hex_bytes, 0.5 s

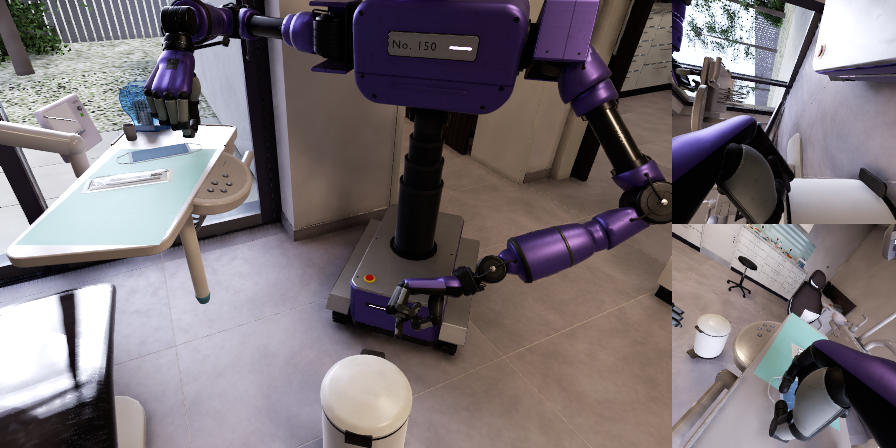R -451 468 1216, 0 100 0, -3 0 -100, 3, tips 29 60 196, 35 103 198, 6 76 130, -17 70 116, -38 68 104. L 198 983 876, -47 71 -53, 84 18 -51, 0, tips 36 -77 140, 30 -83 218, 10 -76 130, -17 -70 116, -39 -68 104. Camera 1354, 0 55 83, 100 0 0

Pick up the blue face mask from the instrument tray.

7FE809970800800800FB58008008008008008007ED800800800800800800800800800800800800800800FFF800800800800800800800800800800800800800800800
